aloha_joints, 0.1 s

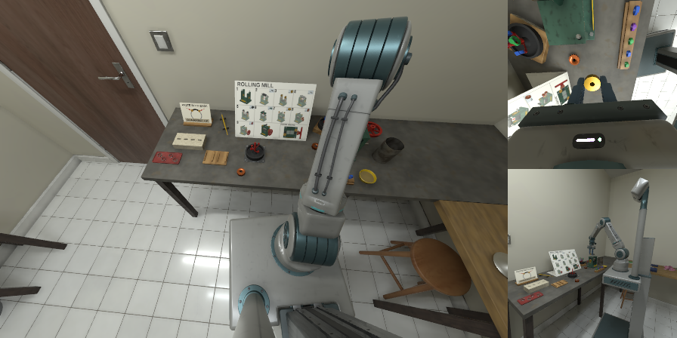R joints 12 31 -24 98 15 54 -124, 515 -254 1026, 1 0 -100, -99 12 -1, 29. Torso joints 568. Base. Camera -8 144 1565, 53 -4 -85, -8 -100 0
[0.204, 0.541, -0.412, 1.714, 0.262, 0.935, -2.165, 0.26, 0.568, 0.000, 0.000, 0.000]

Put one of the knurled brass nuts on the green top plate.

[0.319, 0.590, -0.370, 1.579, 0.239, 1.009, -2.356, 0.17, 0.568, 0.000, 0.000, 0.000]
